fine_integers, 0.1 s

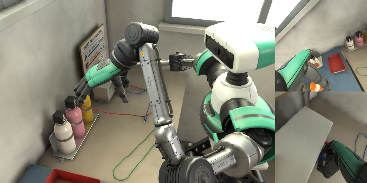R 537 -554 25, 26 33 -91, -21 -90 -38, 2, tips 17 34 106, 19 57 108, 7 45 63, -10 43 56, -22 41 52. L 460 205 569, 0 0 -100, -100 0 0, 96, tips 15 12 123, 21 -106 124, 4 -106 125, -13 -107 122, -28 -104 102. Base. Camera 338 723 989, 4 -80 -60, -100 -5 0
53745,-55373,2534,-27308,3637,-3124,198,1721,3398,10613,1875,5690,10797,655,4504,6341,-978,4314,5602,-2227,4118,5161,45955,20509,56900,22210,-22193,-9,9600,1506,1199,12309,2109,-10567,12423,400,-10621,12529,-1253,-10690,12154,-2814,-10439,10221,0,0,0

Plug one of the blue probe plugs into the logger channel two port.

54063,-55461,2496,-27308,3638,-3121,40,1922,3998,10313,1975,4990,10397,655,4504,6241,-983,4317,5573,-2127,4218,5061,46083,20458,56855,22204,-22188,-25,9600,1506,1199,12309,2109,-10567,12423,400,-10621,12530,-1253,-10690,12154,-2814,-10439,10221,13,-6,4
